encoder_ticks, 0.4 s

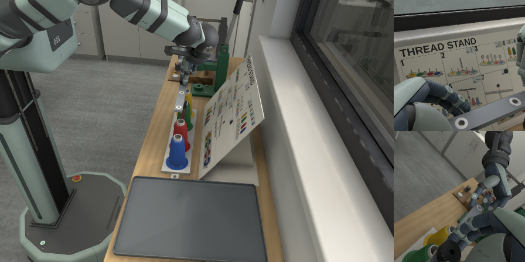R joints 122 8 29 78 -16 -52 -69, 499 -2 1007, -17 -1 -99, -11 99 1, 23, tips 13 21 105, 20 57 106, 5 56 106, -9 34 55. L joints 122 58 37 121 6 9 -22, 496 130 992, -1 -71 -70, -100 1 0, 22, tips 12 -22 104, 20 -57 105, 6 -56 105, -8 -34 55. Torso joints 754. Base. Camera 558 -788 1430, -1 78 -62, 100 6 7
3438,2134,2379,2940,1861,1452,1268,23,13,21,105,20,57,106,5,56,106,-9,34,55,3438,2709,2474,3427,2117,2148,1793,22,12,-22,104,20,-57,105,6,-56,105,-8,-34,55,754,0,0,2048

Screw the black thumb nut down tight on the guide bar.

3531,2190,2387,3155,1976,1768,1481,6,15,44,97,19,47,103,5,47,101,-9,34,53,3439,2711,2474,3428,2117,2148,1793,22,12,-22,104,20,-57,105,6,-56,105,-8,-34,55,754,0,0,2048
